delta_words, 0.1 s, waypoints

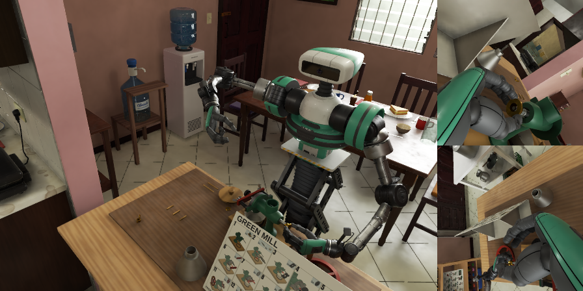R 60 566 1011, 78 23 -58, -58 60 -55, 33, tips 15 23 125, 24 71 125, 6 71 125, -10 40 66, -21 39 59. L 308 885 855, -60 -3 80, 80 0 60, 23, tips 15 -28 124, 23 -66 126, 7 -65 125, -10 -43 56, -22 -42 51. Base. Camera 1026, 2 52 85, 100 -4 0

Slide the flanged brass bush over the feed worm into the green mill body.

R up 1 tipaway 0 close 1t500500500i500499500m500500500r500500499l500500500 L left 1 away 1 tipaway 0 close 15t501485496i499509498m499507497r500500500l500500500 B500500500
